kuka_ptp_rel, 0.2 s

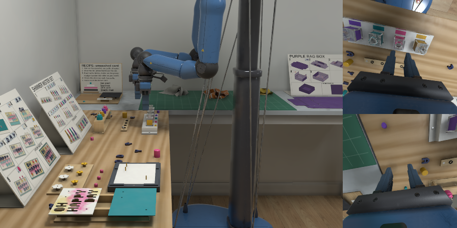R joints 8 -3 101 0 -98 -8, 410 -263 100, 0 0 -100, 0 100 0, 40. L joints -34 -4 103 0 -99 35, 354 29 104, 0 -1 -100, -1 100 -1, 25. Torso joints 816. Base. Camera 250 1959 536, -1 -97 -23, -100 1 1

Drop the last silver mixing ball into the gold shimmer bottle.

R: PTP_REL {A1 -5.64, A2 4.40, A3 -3.38, A4 0.03, A5 -0.98, A6 5.65}
L: PTP_REL {A1 4.89, A2 3.73, A3 -5.62, A4 -0.02, A5 1.89, A6 -4.91}
